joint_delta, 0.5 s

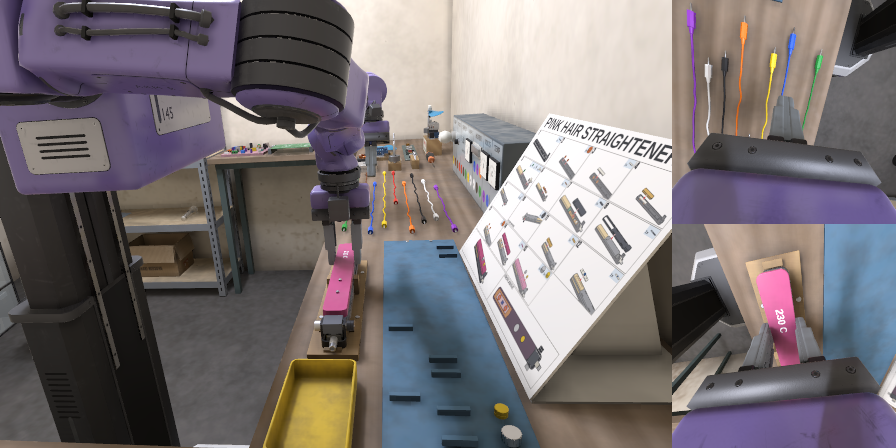R joints 85 14 72 107 54 87 -19, 358 33 56, 1 0 -100, 100 -2 1, 33. L joints 97 94 70 107 80 88 -108, 403 415 121, -1 -34 -94, -100 2 0, 0. Torso joints 784. Base. Camera 423 -661 348, -10 94 -32, 99 9 -7

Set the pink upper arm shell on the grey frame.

R497499499495498498504490 L500499500500500500500501 B500500500
